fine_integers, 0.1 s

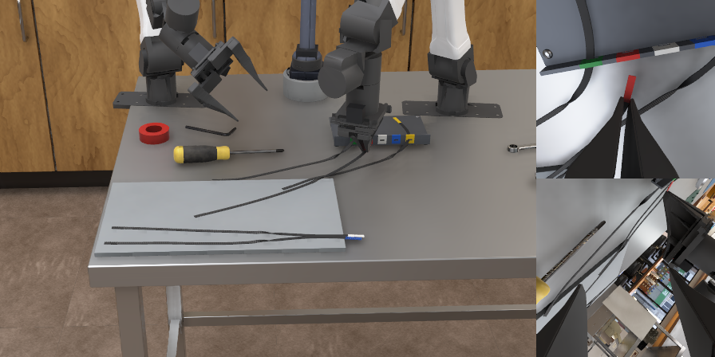R 253 -93 81, 46 75 -47, -42 65 63, 75. L 290 127 18, 1 -1 -100, 26 96 0, 6. Camera 1754 105 754, -87 -9 -48, -10 99 -1
25273,-9294,8114,-2533,22484,10689,7500,29021,12700,1821,4147,31027,-101,573

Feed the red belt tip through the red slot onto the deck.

25252,-9283,8103,-2541,22487,10692,7500,28785,12750,1799,3994,31094,-65,431
